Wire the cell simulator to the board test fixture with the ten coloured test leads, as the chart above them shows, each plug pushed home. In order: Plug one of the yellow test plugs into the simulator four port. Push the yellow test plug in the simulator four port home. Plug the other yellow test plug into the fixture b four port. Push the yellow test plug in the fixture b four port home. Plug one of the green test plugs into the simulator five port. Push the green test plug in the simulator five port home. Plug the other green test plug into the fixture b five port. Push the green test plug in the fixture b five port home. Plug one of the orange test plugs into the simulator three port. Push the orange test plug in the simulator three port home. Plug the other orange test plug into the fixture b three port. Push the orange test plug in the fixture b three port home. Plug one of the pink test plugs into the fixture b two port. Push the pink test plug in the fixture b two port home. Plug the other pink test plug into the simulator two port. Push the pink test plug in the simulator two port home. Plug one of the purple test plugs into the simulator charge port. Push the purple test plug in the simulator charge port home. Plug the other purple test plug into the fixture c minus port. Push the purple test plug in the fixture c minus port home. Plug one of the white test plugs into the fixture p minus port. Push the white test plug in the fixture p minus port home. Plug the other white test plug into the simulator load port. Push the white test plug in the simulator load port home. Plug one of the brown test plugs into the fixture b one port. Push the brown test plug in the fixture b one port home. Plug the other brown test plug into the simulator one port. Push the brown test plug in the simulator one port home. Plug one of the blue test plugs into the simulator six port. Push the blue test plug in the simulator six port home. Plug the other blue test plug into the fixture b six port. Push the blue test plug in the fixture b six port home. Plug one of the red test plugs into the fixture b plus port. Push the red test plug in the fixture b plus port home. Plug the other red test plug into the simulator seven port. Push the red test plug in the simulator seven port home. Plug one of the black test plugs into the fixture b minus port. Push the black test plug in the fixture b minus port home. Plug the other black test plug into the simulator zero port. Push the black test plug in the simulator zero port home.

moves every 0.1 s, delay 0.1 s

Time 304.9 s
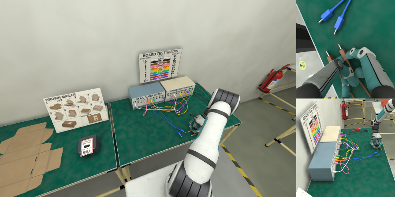C543 R592717387455587479578550536039t500528600i511499643m516522609r484522608l488498643e580591341

R499491499
R499479500
R499467502500502500500
R499459509500508500500
R497458519500515500500
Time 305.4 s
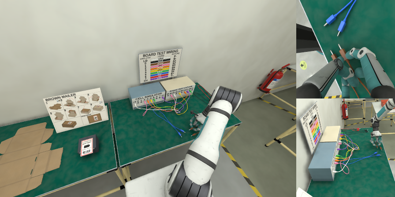C543 R592707388454587480580550534039t500528600i511499643m516522609r484522608l488498643e578582338

R496468533500525500500
R494480545500533500500
R493490550500538500500
R492496553501540500500
R491499553501540500500
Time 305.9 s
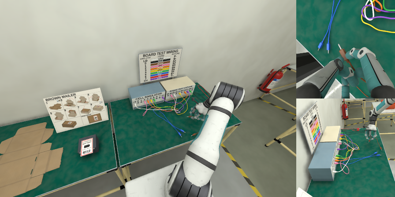C543 R589695411451587507586549486039t500528600i511499643m516522609r484522608l488498643e575579338

R490500554501540500500
R490500555501541500500
R489500555501541500500
R488501556501538499500
R487502555501533499500
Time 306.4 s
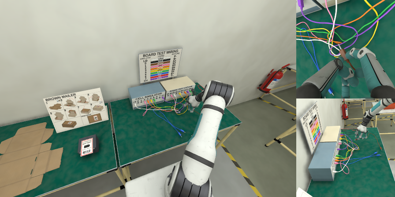C543 R584695442469587538553550431039t500528600i511499643m516522609r484522608l488498643e567582344

R487505548501523499500
R488506540501514499500
R490506529501507499500
R492505520
R496503511
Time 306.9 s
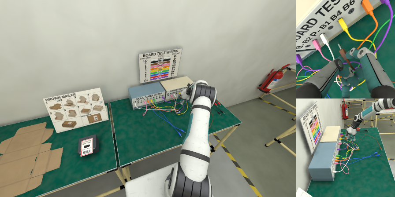C543 R579698464483587546530549418039t500528600i511499643m516522609r484522608l488498643e561594352

R497501505
R498499501501500500500
hold
R500499499
hold
